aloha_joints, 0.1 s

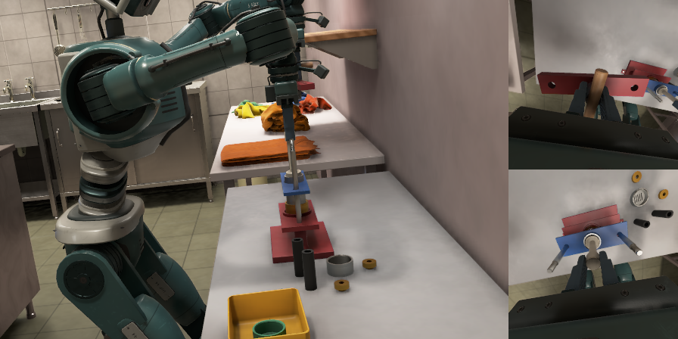R joints 104 17 -94 104 -77 87 -93, 384 -6 263, 0 -1 -100, -1 -100 1, 22. L joints 134 55 -117 100 -65 96 -140, 433 295 369, -1 0 -100, -1 -100 0, 22. Torso joints 399. Base. Camera 320 -1335 496, -2 97 -22, 99 -1 -11
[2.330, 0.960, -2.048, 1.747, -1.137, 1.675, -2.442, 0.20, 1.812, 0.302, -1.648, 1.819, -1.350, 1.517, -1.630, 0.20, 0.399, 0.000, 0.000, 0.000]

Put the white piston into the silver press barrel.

[2.333, 0.959, -2.046, 1.745, -1.135, 1.678, -2.441, 0.00, 1.805, 0.303, -1.653, 1.822, -1.358, 1.511, -1.628, 0.00, 0.399, 0.000, 0.000, 0.000]
